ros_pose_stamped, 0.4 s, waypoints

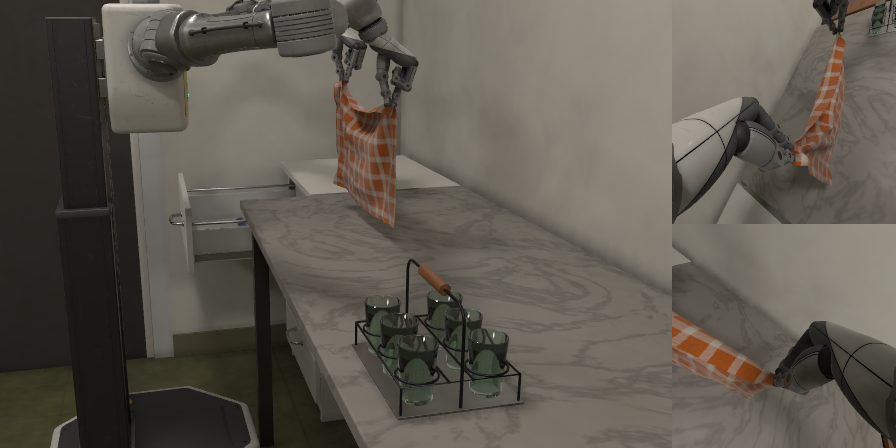R 569 -250 1146, -9 0 -100, 100 0 -9, 0, tips 17 41 135, 20 55 136, 7 49 68, -11 47 60. L 567 133 1169, -8 1 -100, -72 69 6, 0, tips 17 -41 135, 22 -54 136, 7 -48 68, -11 -46 60. Base. Camera 22 -1833 1319, 24 93 -26, 97 -25 0
right_pose: {position: {x: 0.5687, y: -0.2500, z: 1.1458}, orientation: {x: -0.707, y: -0.705, z: 0.030, w: 0.032}}
right_gripper: {position: 0.0000}
right_thumb: {thumb_x: 0.0169, thumb_y: 0.0411, thumb_z: 0.1353}
right_index: {index_x: 0.0198, index_y: 0.0553, index_z: 0.1357}
right_middle: {middle_x: 0.0070, middle_y: 0.0486, middle_z: 0.0677}
right_ring: {ring_x: -0.0107, ring_y: 0.0468, ring_z: 0.0603}
left_pose: {position: {x: 0.5673, y: 0.1334, z: 1.1692}, orientation: {x: 0.395, y: -0.918, z: -0.020, w: 0.036}}
left_gripper: {position: 0.0000}
left_thumb: {thumb_x: 0.0169, thumb_y: -0.0410, thumb_z: 0.1347}
left_index: {index_x: 0.0220, index_y: -0.0540, index_z: 0.1356}
left_middle: {middle_x: 0.0069, middle_y: -0.0483, middle_z: 0.0677}
left_ring: {ring_x: -0.0108, ring_y: -0.0463, ring_z: 0.0601}
base: {forward: 0.0000, left: 0.0000, turn_left: 0.000}

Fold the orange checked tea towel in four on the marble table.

right_pose: {position: {x: 0.5684, y: -0.2501, z: 1.1458}, orientation: {x: -0.707, y: -0.705, z: 0.030, w: 0.032}}
right_thumb: {thumb_x: 0.0190, thumb_y: 0.0604, thumb_z: 0.1285}
right_index: {index_x: 0.0209, index_y: 0.0387, index_z: 0.1290}
right_middle: {middle_x: 0.0070, middle_y: 0.0480, middle_z: 0.0679}
right_ring: {ring_x: -0.0107, ring_y: 0.0462, ring_z: 0.0604}
left_pose: {position: {x: 0.5673, y: 0.1334, z: 1.1693}, orientation: {x: 0.395, y: -0.918, z: -0.020, w: 0.035}}
left_thumb: {thumb_x: 0.0187, thumb_y: -0.0579, thumb_z: 0.1288}
left_index: {index_x: 0.0211, index_y: -0.0400, index_z: 0.1299}
left_middle: {middle_x: 0.0069, middle_y: -0.0483, middle_z: 0.0681}
left_ring: {ring_x: -0.0108, ring_y: -0.0455, ring_z: 0.0607}
